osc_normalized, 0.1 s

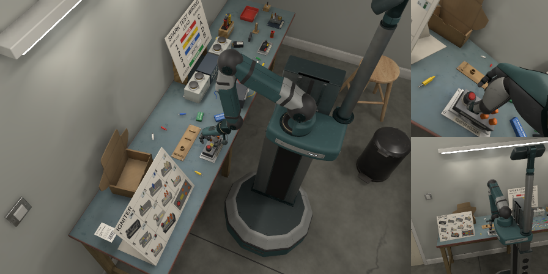R 127 -375 96, 11 -1 -99, -3 -100 1, 29, tips 15 16 125, 15 78 125, 7 44 74. Base. Camera 1058 29 1614, -52 -24 -82, -41 91 0

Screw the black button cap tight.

[-0.055, -0.076, 0.075, 0.006, -0.001, -0.033, 0.01, 0.000, 0.000, 0.000, 0.000, 0.000, 0.000, 0.000, 0.000, 0.000, 0.000, 0.000, 0.000]
